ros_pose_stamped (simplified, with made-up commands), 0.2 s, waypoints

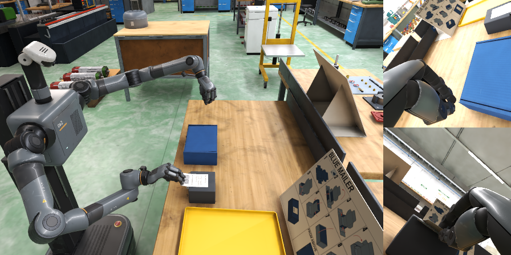R 617 -117 86, 87 -1 -50, 50 1 87, 0, tips 17 39 123, 24 53 125, 6 53 124, -13 51 122. L 718 355 212, 0 -1 -100, -69 72 -1, 0, tips 16 -40 122, 24 -51 125, 6 -50 124, -13 -52 121. Base. Camera 739 -914 843, -7 84 -53, 100 6 -4
right_pose: {position: {x: 0.6172, y: -0.1172, z: 0.0863}, orientation: {x: 0.612, y: 0.612, z: 0.349, w: 0.358}}
right_gripper: {position: 0.0000}
right_thumb: {thumb_x: 0.0167, thumb_y: 0.0393, thumb_z: 0.1232}
right_index: {index_x: 0.0240, index_y: 0.0527, index_z: 0.1251}
right_middle: {middle_x: 0.0056, middle_y: 0.0528, middle_z: 0.1243}
right_ring: {ring_x: -0.0129, ring_y: 0.0505, ring_z: 0.1215}
left_pose: {position: {x: 0.7180, y: 0.3549, z: 0.2122}, orientation: {x: -0.372, y: 0.928, z: -0.003, w: 0.000}}
left_gripper: {position: 0.0000}
left_thumb: {thumb_x: 0.0164, thumb_y: -0.0399, thumb_z: 0.1224}
left_index: {index_x: 0.0238, index_y: -0.0512, index_z: 0.1246}
left_middle: {middle_x: 0.0056, middle_y: -0.0499, middle_z: 0.1240}
left_ring: {ring_x: -0.0130, ring_y: -0.0517, ring_z: 0.1210}
base: {forward: 0.0000, left: 0.0000, turn_left: 0.000}

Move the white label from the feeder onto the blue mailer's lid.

right_pose: {position: {x: 0.5973, y: -0.1169, z: 0.1106}, orientation: {x: 0.613, y: 0.612, z: 0.349, w: 0.357}}
right_thumb: {thumb_x: 0.0188, thumb_y: 0.0533, thumb_z: 0.1179}
right_index: {index_x: 0.0231, index_y: 0.0428, index_z: 0.1212}
right_middle: {middle_x: 0.0056, middle_y: 0.0482, middle_z: 0.1220}
right_ring: {ring_x: -0.0129, ring_y: 0.0465, ring_z: 0.1197}
left_pose: {position: {x: 0.7161, y: 0.3546, z: 0.2140}, orientation: {x: -0.372, y: 0.928, z: -0.003, w: 0.001}}
left_gripper: {position: 0.0008}
left_thumb: {thumb_x: 0.0174, thumb_y: -0.0429, thumb_z: 0.1224}
left_index: {index_x: 0.0238, index_y: -0.0500, index_z: 0.1245}
left_middle: {middle_x: 0.0056, middle_y: -0.0505, middle_z: 0.1238}
left_ring: {ring_x: -0.0134, ring_y: -0.0516, ring_z: 0.1210}
base: {forward: -0.0002, left: 0.0000, turn_left: -0.001}
